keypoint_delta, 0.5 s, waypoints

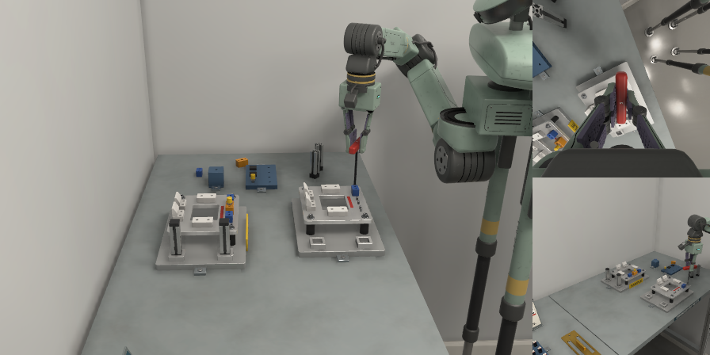R 210 501 1328, 0 100 0, 91 0 -42, 14. Base. Camera 669, 0 40 92, 100 1 0

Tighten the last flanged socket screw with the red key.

R499501500532500505470500494 B500500500
